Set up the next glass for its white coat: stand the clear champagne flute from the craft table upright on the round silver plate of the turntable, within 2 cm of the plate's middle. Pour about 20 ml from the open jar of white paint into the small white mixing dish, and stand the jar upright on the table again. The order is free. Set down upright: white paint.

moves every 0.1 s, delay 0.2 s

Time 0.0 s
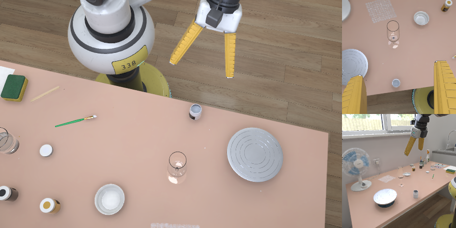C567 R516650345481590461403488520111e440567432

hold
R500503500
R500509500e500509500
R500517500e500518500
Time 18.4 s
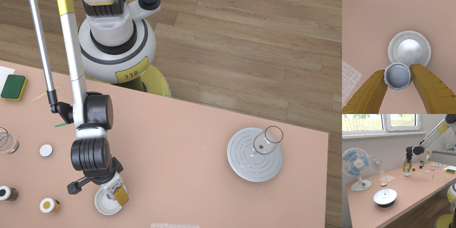C567 R457721281507598479431520569040e446598382

R501503501503500495500
R501505501504500491500
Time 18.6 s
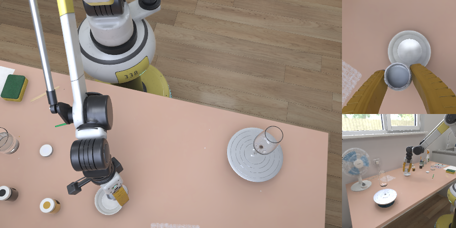C567 R458721281508598480431520570040e446598382

R501507502506500487500
R502507502507501484500
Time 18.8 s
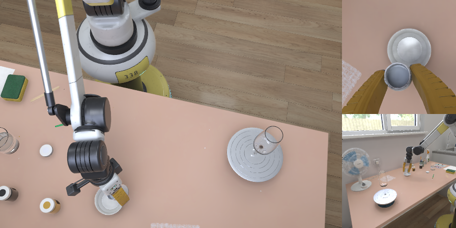C567 R458722281512598483432521570040e446599381

R502506501507500484500
R502505501507500484500
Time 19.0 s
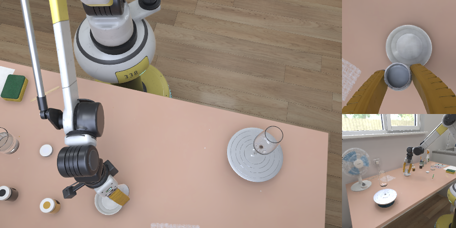C567 R458723281522597487435525571040e444601378

R501503500507500485500
R500502500507500485500
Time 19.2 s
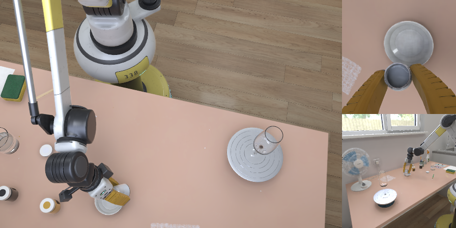C567 R459725282534594492438529573040e441603375

R500501500507500486500
R501500500506500487500
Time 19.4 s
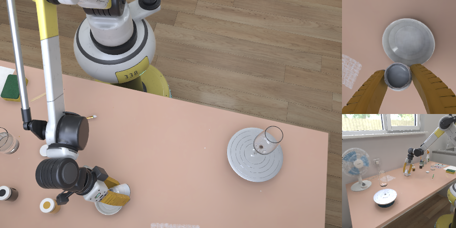C567 R459725282544590496441532575040e439606372

R501499500505500489500
R500499500504499490500
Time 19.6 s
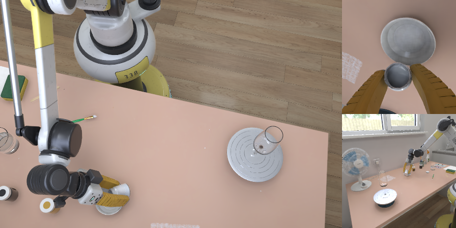C567 R459725282553585501445534576040e436609368

R500499500504500490500
R500499500505500489500
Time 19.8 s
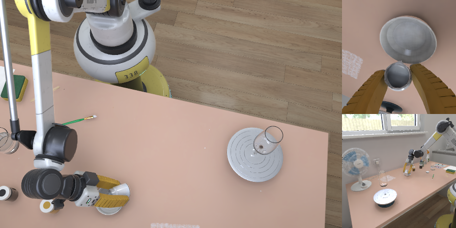C567 R459725282559581503447535577040e434611366

R500499500505500489500
R499499500505500490500
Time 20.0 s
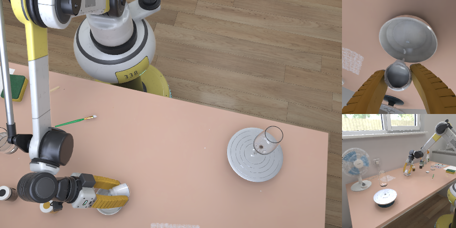C567 R459725282565576506450537578040e432614363

R499498500504500491500
R499499500503500493500
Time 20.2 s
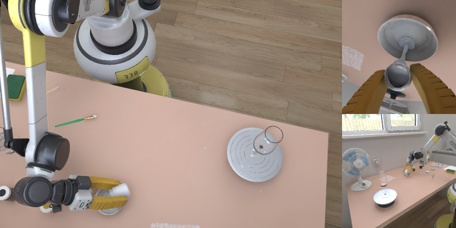C567 R459725282571570508453538580040e430617361

R500500500502500495500
hold
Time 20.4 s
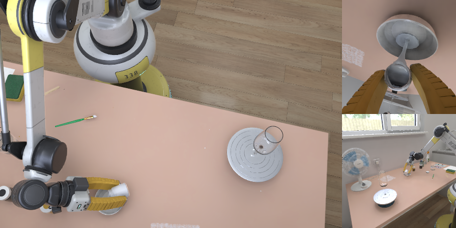C567 R459724282575565510456539581040e428620359

R500499500501499499500
hold
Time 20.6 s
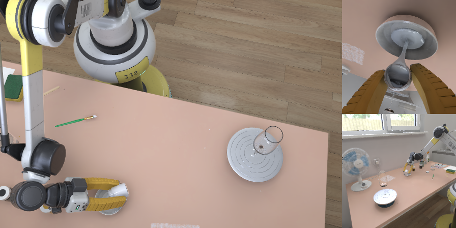C567 R459724282577563511457539581040e427621358

R500500500500500500500
hold
